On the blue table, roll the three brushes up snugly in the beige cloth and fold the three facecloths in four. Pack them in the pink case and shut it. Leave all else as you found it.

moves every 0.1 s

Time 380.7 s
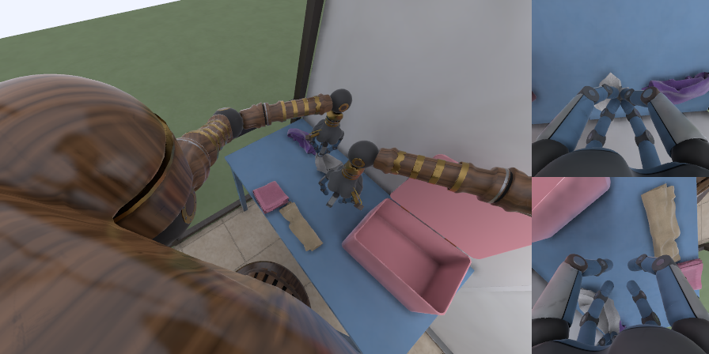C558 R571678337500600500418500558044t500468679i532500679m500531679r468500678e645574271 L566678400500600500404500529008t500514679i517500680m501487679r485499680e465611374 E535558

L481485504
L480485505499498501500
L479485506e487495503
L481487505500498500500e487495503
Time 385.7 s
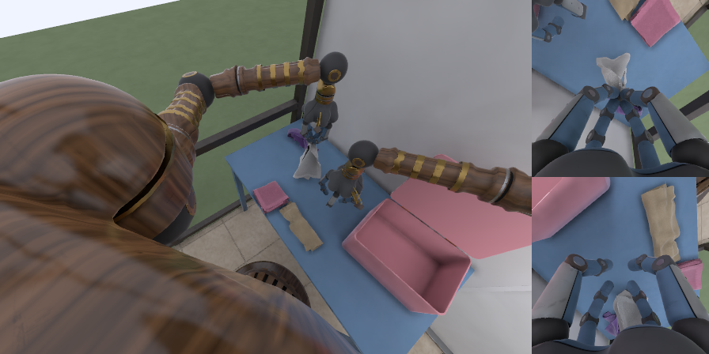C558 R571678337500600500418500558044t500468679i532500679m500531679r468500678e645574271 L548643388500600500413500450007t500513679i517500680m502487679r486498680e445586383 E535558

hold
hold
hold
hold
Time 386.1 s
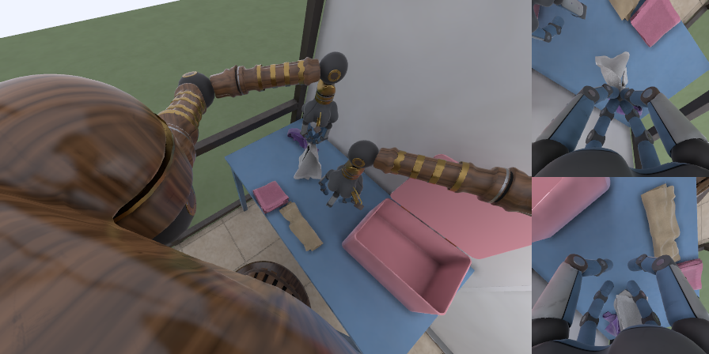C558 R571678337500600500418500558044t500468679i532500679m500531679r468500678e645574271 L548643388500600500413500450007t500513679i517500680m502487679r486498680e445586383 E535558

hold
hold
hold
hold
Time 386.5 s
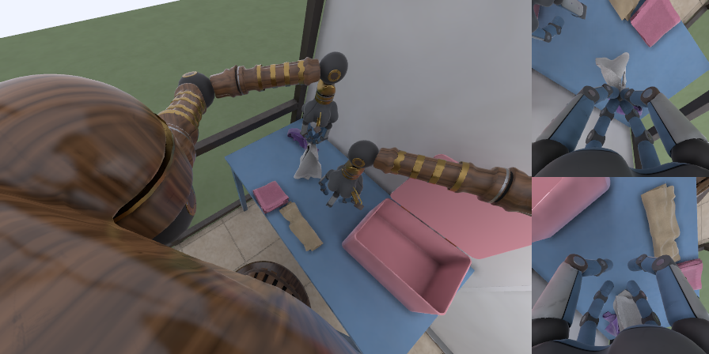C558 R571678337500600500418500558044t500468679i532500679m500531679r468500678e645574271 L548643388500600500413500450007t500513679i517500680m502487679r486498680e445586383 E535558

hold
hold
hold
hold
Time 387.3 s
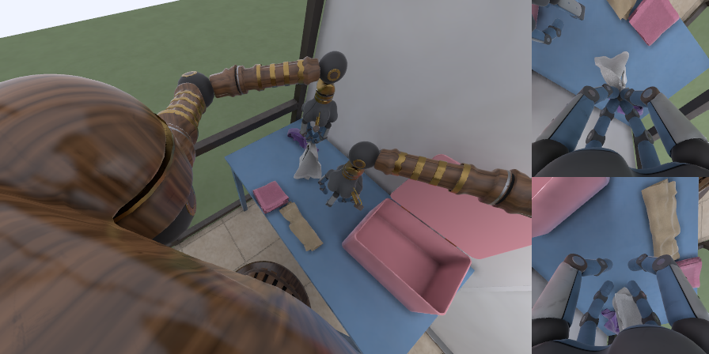C558 R570678339498600505417495556047t500466679i533500678m500533678r467500678e646575270 L548643389500600500411500454007t500513679i517500680m502487679r486498680e445586383 E535558

R492499508512496505500 L495497506500508500500
R492499508512496505500 L496497506500509500500
R492499508512496505500 L496497507500509500500
R492499509512496505500 L496497507500508500500
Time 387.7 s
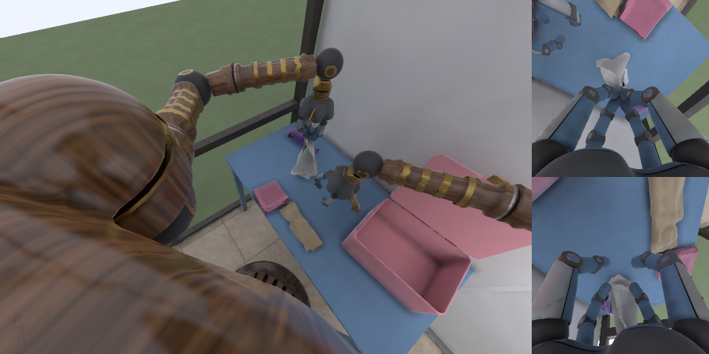C558 R567678343491598520415482550059t500460679i540500679m500539679r460500678e649579264 L546642392500600500407500465007t500513679i517500680m502487679r486498680e443585384 E535558

R493499509512496505500 L495497507501508500500
R493499509512496505500 L495497507501508500500
R493499509512496505500 L495497507500508500500
R492499508512495505500 L496497507500508500500
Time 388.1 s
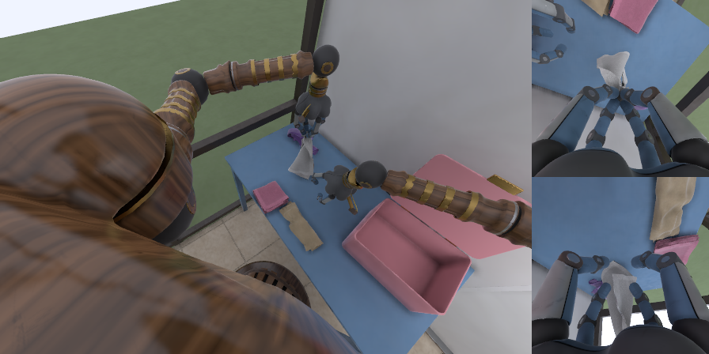C558 R563678349481591538414466538060t500460679i540500679m500539679r460500678e651586257 L543642397500600500402500478007t500513679i517500680m501487679r486498680e441584384 E535558

R492500508512496505500 L496497506500509500500e499495501
R492500509512496505500 L496497506500509500500
R493500509512496505500 L495497507500508500500
R493500509512496505500 L495497507500508500500
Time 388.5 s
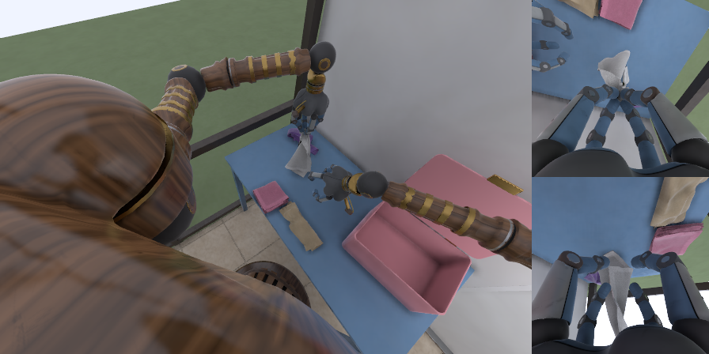C558 R559679354472581551415454525060t500460679i540500679m500539679r460500678e652594249 L542642400500600500400500491007t500514679i517499680m501487679r486499680e439582384 E535558

R493499509512496505500 L495497507501508500500
R493499509512496505500 L495497506501508500500
R493500508512496505500 L495497506500509500500
R492500508512496505500 L496497507500509500500
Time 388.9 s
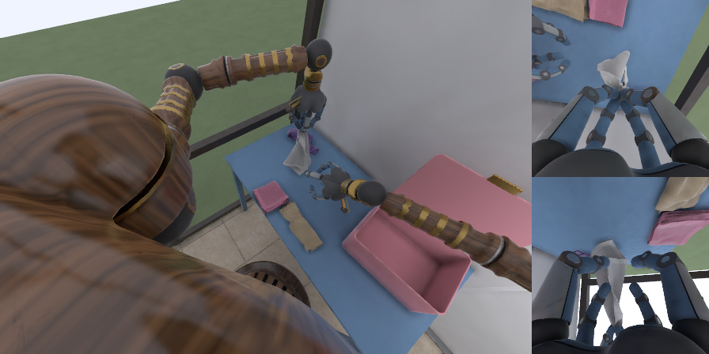C558 R555679359463569562417445511060t500460679i540500679m500539679r460500678e651604242 L539641404500600500400500504007t500514679i517499680m501487679r486499680e437581384 E535558

R493500509512496505500 L496497507500508500500
R492500510512496505500 L496497506500508500500
R492500509511496505500 L496497507500509500500
R492500509511496505500 L495497507501509500500
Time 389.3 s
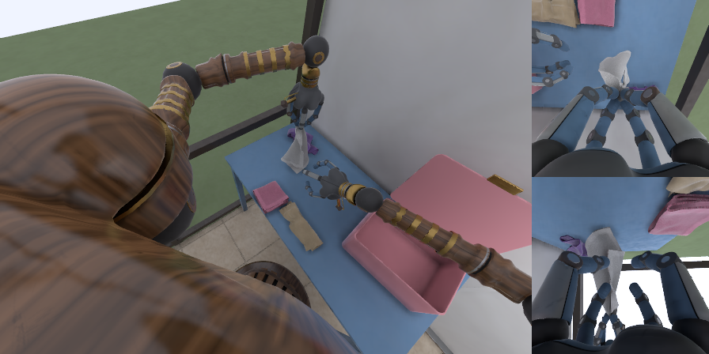C558 R552679365454554570421439496060t500460679i540500679m500539679r460500678e648613237 L538641408500600500402500518007t500514679i517499680m500487679r486499680e436580384 E535558

R493500509512496505500 L495497507501508500500
R493500508511496505500 L495497506500507500500
R496500505507498503500 L497497503500505500500e502497501
R499499501
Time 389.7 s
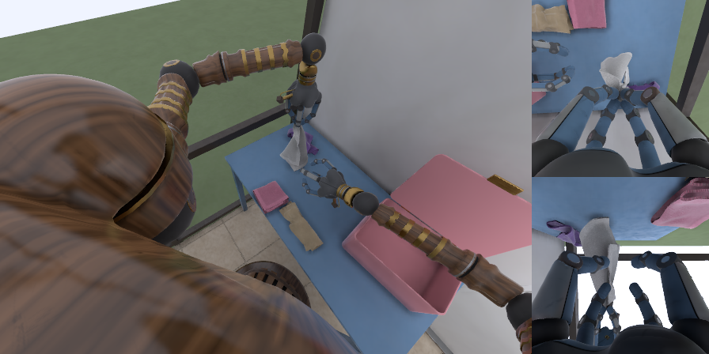C558 R549679368448542574425436484060t500460679i540500679m500539679r460500678e645620235 L536640410500600500404500527007t500514679i517499680m500487679r486499680e435578384 E535558

hold
hold
hold
hold
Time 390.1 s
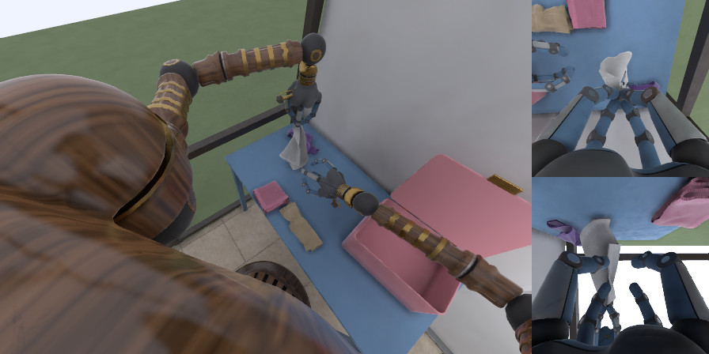C558 R549679368448542574425436484060t500460679i540500679m500539679r460500678e645620234 L536640410500600500404500526007t500514679i517499680m500487679r486499680e435578384 E535558

hold
hold
hold
R501498498
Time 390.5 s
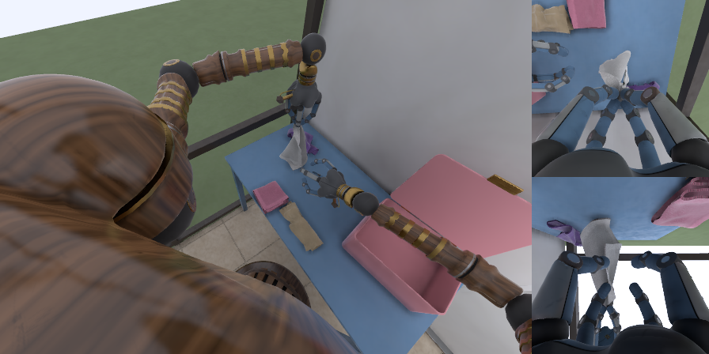C558 R549679368448542574425436484060t500460679i540500679m500539679r460500678e645620234 L536640410500600500404500526007t500514679i517499680m500487679r486499680e435578384 E535558

hold
hold
hold
hold
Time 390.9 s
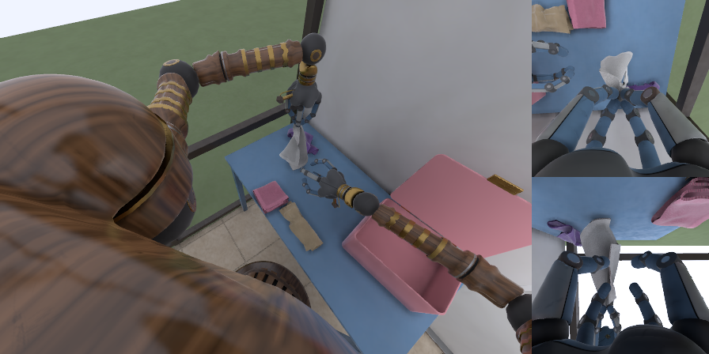C558 R549679368448542574425436484060t500460679i540500679m500539679r460500678e645620234 L536640410500600500404500526007t500514679i517499680m500487679r486499680e435578384 E535558

hold
hold
hold
hold
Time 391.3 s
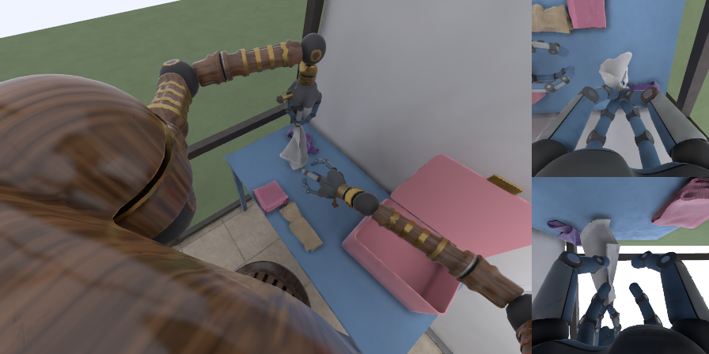C558 R549679368448542574425436484060t500460679i540500679m500539679r460500678e645620234 L536640410500600500404500526007t500514679i517499680m500487679r486499680e435578384 E535558

hold
hold
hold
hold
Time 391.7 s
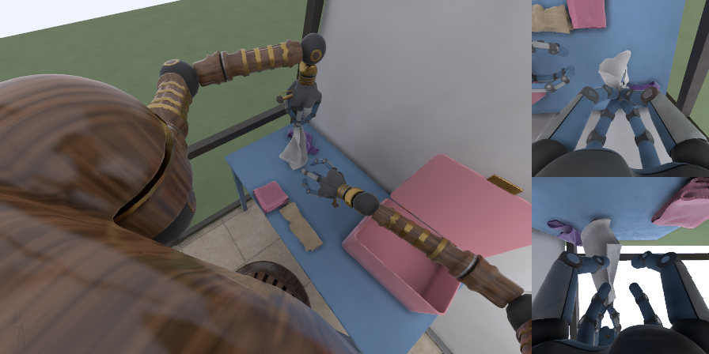C558 R549679368448542574425436484060t500460679i540500679m500539679r460500678e645620234 L536640410500600500404500526007t500514679i517499680m500487679r486499680e435578384 E535558

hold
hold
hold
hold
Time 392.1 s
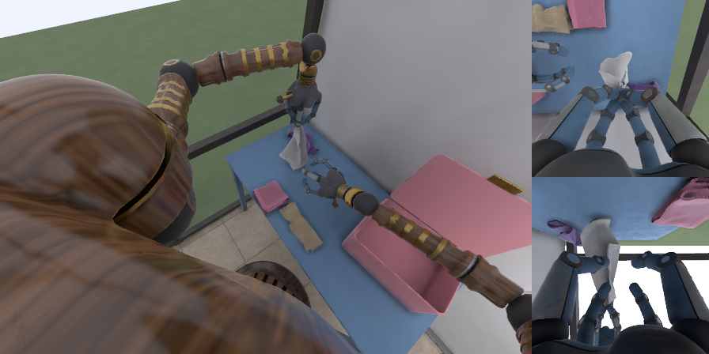C558 R549679368448542574425436484060t500460679i540500679m500539679r460500678e645620234 L536640410500600500404500526007t500514679i517499680m500487679r486499680e435578384 E535558

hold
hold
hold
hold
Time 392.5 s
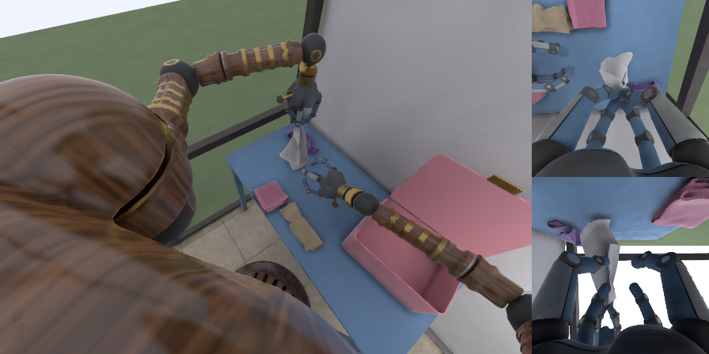C558 R549679368448542574425436484060t500460679i540500679m500539679r460500678e645620234 L536640410500600500404500526007t500514679i517499680m500487679r486499680e435578384 E535558

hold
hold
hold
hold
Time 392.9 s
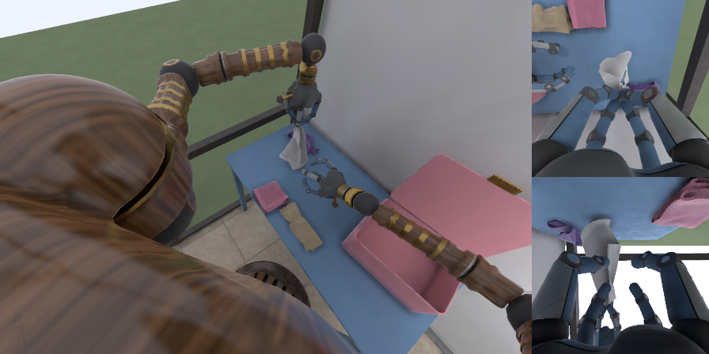C558 R549679368448542574425436484060t500460679i540500679m500539679r460500678e645620234 L536640410500600500404500526007t500514679i517499680m500487679r486499680e435578384 E535558

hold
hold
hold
R500502507500497500500
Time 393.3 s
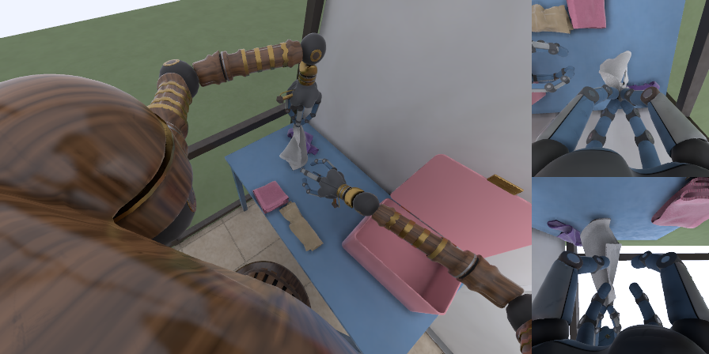C558 R549679368448542574425436484060t500460679i540500679m500539679r460500678e645620234 L536640410500600500404500526007t500514679i517499680m500487679r486499680e435578384 E535558

R501506516500495500500
R502507520500494500500
R502507519500494500500
R502507518500494500500
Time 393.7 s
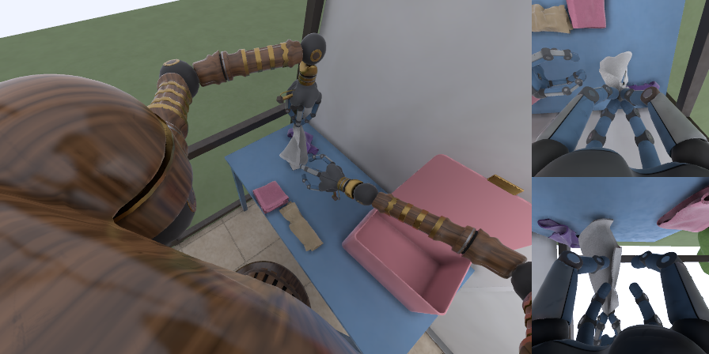C558 R550683377441542569427435477060t500460679i540500679m500539679r460500678e646608249 L536641410500600500404500526007t500514679i517499680m500487679r486499680e435578384 E535558

R502506518500494500500
R501506518501495499500
R499505517500496500500
R493505515500497500500
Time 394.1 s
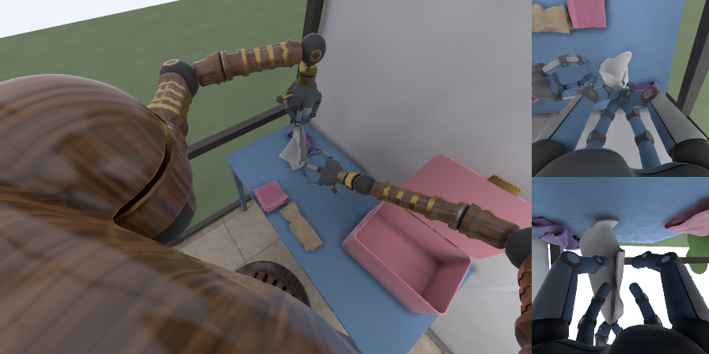C558 R549686385436542564429435472060t500460679i540500679m500539679r460500678e642599264 L536640410500600500404500526007t500514679i517499680m500487679r486499680e435578384 E535558

R488504514
R486504512
R486504512
R485504513
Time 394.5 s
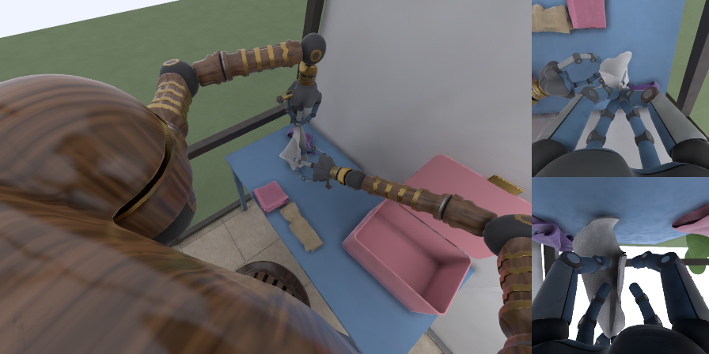C558 R543689392436542564429436471060t500460679i540500679m500539679r460500678e636600272 L536640410500600500404500526007t500514679i517499680m500487679r486499680e435578384 E535558

R486503512
R492501507
hold
hold
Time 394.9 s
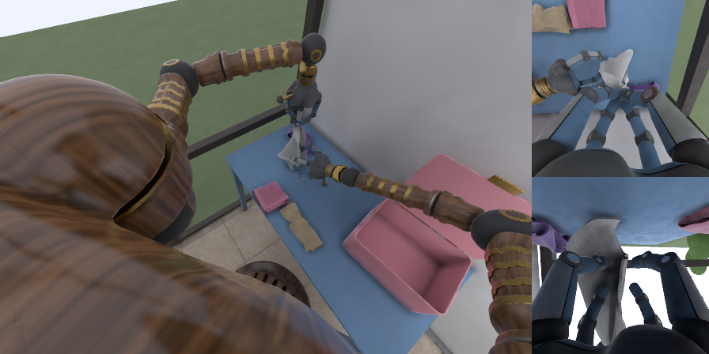C559 R540690395436542564429436471060t500460679i540500679m500539679r460500678e632602275 L536640410500600500404500526007t500514679i517499680m500487679r486499680e435578383 E535558

hold
hold
hold
hold
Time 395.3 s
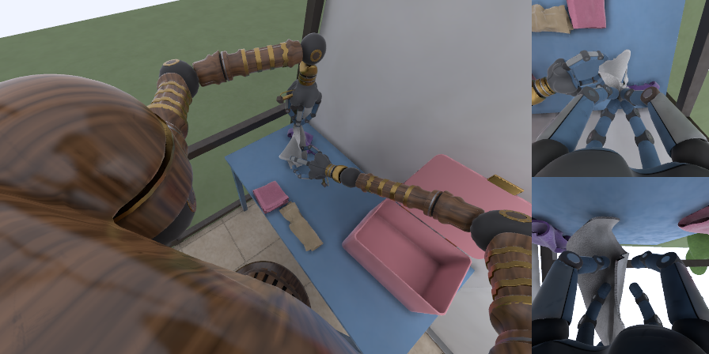C558 R540690395436542564429436471060t500460679i540500679m500539679r460500678e632602275 L536640410500600500404500526007t500514679i517499680m500487679r486499680e435578384 E535558

hold
hold
hold
hold
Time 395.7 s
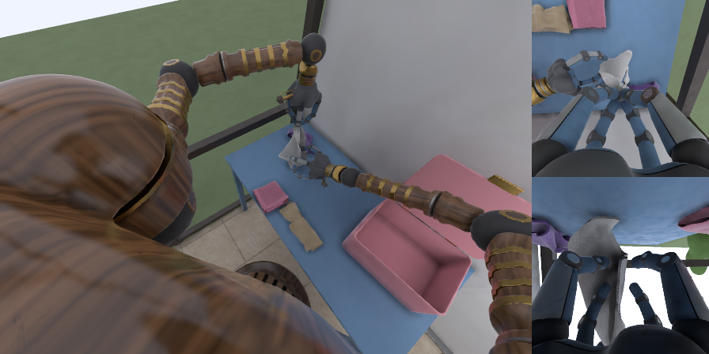C558 R540690395436542564429436471060t500460679i540500679m500539679r460500678e632602275 L536640410500600500404500526007t500514679i517499680m500487679r486499680e435578384 E535558

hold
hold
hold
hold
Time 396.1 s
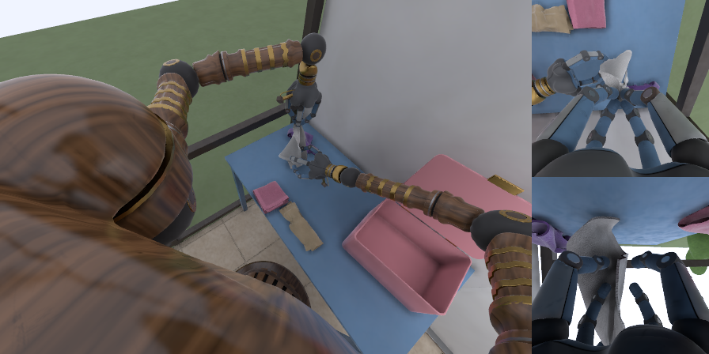C558 R540690395436542564429436471060t500460679i540500679m500539679r460500678e632602275 L536640410500600500404500526007t500514679i517499680m500487679r486499680e435578384 E535558

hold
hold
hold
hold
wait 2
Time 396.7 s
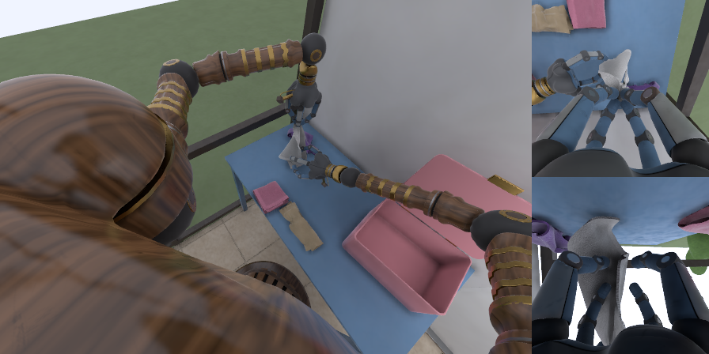C558 R540690395436542564429436471060t500460679i540500679m500539679r460500678e632602275 L536640410500600500404500526007t500514679i517499680m500487679r486499680e435578384 E535558

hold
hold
Rt500505500i496500500m500496500r504500500
R500498498
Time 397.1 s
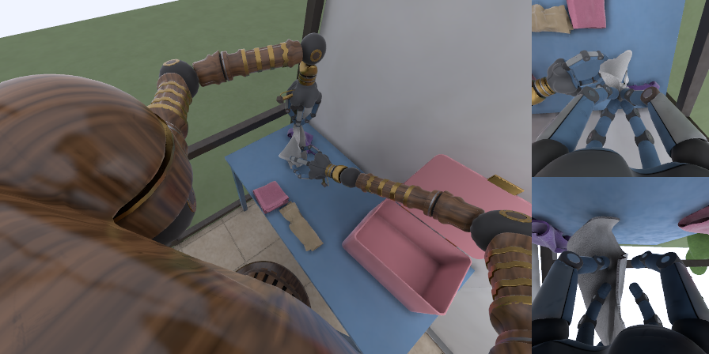C558 R540690395436542564429436471058t500461679i539500679m500539679r461500678e632602275 L536640410500600500404500526007t500514679i517499680m500487679r486499680e435578384 E535558

Rt500505500i496500500m500496500r504500500
Rt500505500i496500500m500495500r504500500
Rt500505500i496500500r504500500
Rt500505500i495500500m500495500r504500500
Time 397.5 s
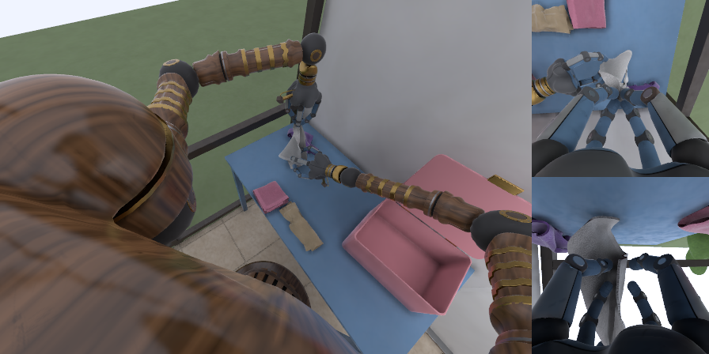C558 R540690395436542564429436471045t500469679i534500679m500533679r466500679e632602275 L536640410500600500404500526007t500514679i517499680m500487679r486499680e435578384 E535558

Rt500505500i495500500m500495500r504500500
Rt500505500i495500500m500495500r504500500
Rt500505500i495500500m500495500r504500500
Rt500505500i495500500m500495500r504500500
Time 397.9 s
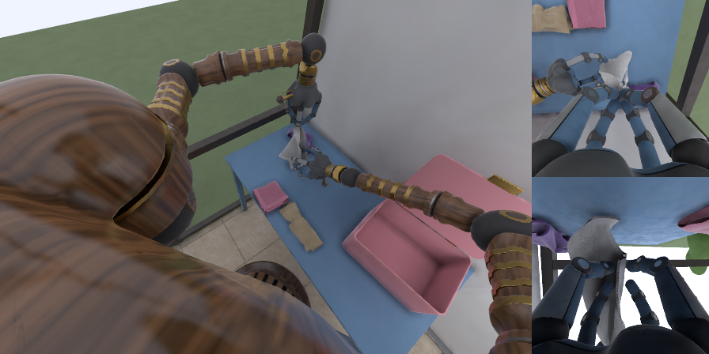C558 R540690395436542564429436471034t500474679i529500679m500528679r470500679e632602275 L536640410500600500404500526007t500514679i517499680m500487679r486499680e435578384 E535558

Rt500505500i495500500m500495500r505500500
Rt500505500i495500500m500495500r505500500
Rt500505500i495500500m500495500r505500500
Rt500505500i495500500m500495500r505500500
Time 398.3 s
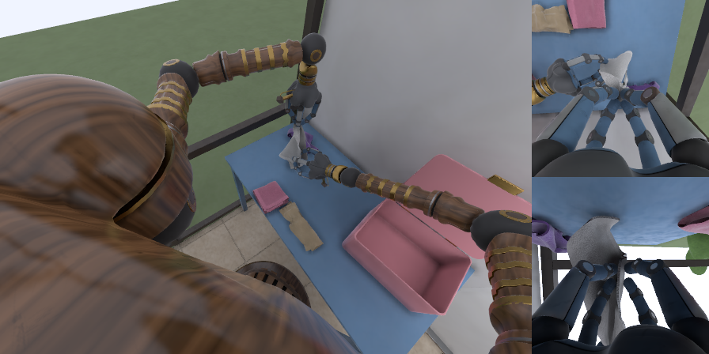C558 R540690395436542564429436471022t500481679i523500679m500522679r475500679e632602275 L536640410500600500404500526007t500514679i517499680m500487679r486499680e435578384 E535558

Rt500505500i495500500m500494500r505500500
Rt500505500i494500500m500494500r505500500
Rt500506500i494500500m500494500r505500500
Rt500506500i494500500m500494500r505500500
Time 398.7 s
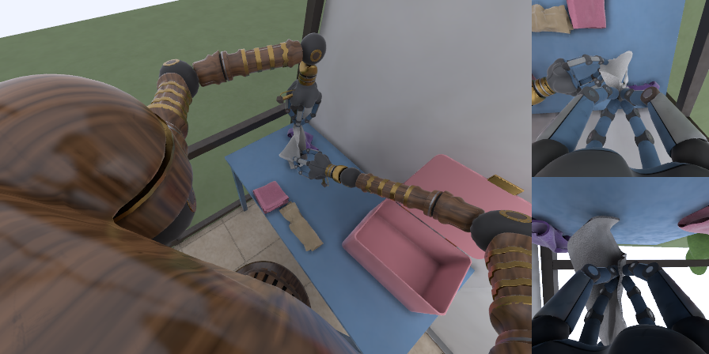C558 R540690395436542564429436471009t500487680i517501680m500515680r482500679e632602275 L536640410500600500404500526007t500514679i517499680m500487679r486499680e435578384 E535558

Rt500507499i493499499m500494499r506500500
Rt500508498i492499498m500493499r506500499
Rt500509499i496498498m500492500r507501499
Rt500504498m499491501r508501499
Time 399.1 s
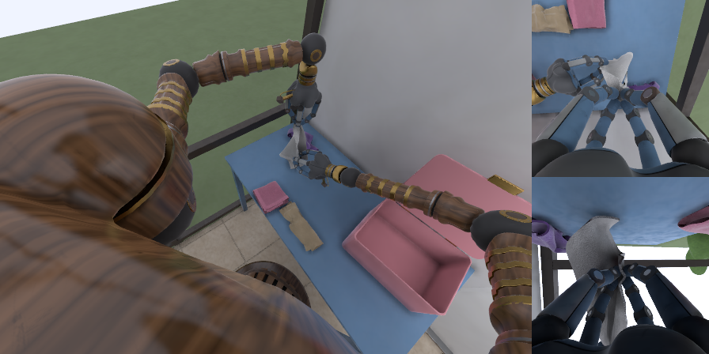C558 R540690395436542564429436471002t500490682i516503682m501512682r484499681e632602275 L536640410500600500404500526007t500514679i517499680m500487679r486499680e435578384 E535558

Rm499495498r509501498
Rt500505497i493497497m499493496r508501497
Rt500512496i488498495m499488494r511502494
Rt500515494i484498492m498483491r515502491
